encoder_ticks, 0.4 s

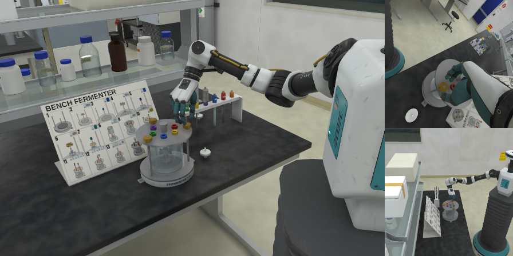R joints 28 55 82 87 -98 -62, 446 -465 208, 0 0 -100, 42 91 0, 36, tips 14 21 124, 24 72 125, 7 72 125, -10 40 66, -21 39 59. Torso joints 448. Base. Camera 216 544 710, 18 -87 -46, -98 -19 -4
2363,2673,2986,3039,935,1343,36,14,21,124,24,72,125,7,72,125,-10,40,66,-21,39,59,448,0,0,2048

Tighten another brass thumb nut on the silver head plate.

2350,2658,2971,3024,948,1321,36,14,21,125,24,73,125,7,72,125,-10,41,66,-21,39,60,448,0,0,2048
